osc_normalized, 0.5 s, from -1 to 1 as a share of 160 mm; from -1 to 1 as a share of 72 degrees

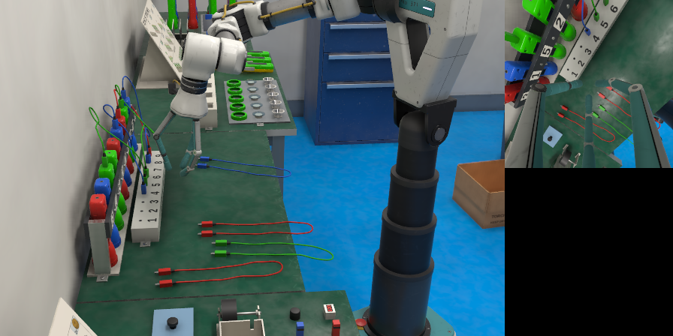R 575 -186 167, 18 -11 -98, -92 32 -21, 30, tips 0 -21 199, 18 11 199, -18 10 199. Base. Camera 1041 1111 863, -41 -79 -45, -89 46 0

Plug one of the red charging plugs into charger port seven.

[-0.178, 0.077, -0.255, 0.087, 0.065, -0.589, 0.66, 0.000, 0.000, 0.000, 0.000, 0.000, 0.000, 0.000, 0.000, 0.000, 0.000, 0.000, 0.000]
